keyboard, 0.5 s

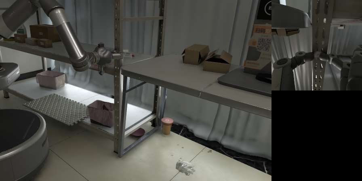R -93 262 1282, 58 0 81, -81 -2 58, 13, tips 0 -19 158, 30 119 162, 0 17 159, -30 122 159. Camera 957, 1 36 93, 100 -3 0

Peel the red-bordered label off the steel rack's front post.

> a3 w2 z7 middle 0 4 2
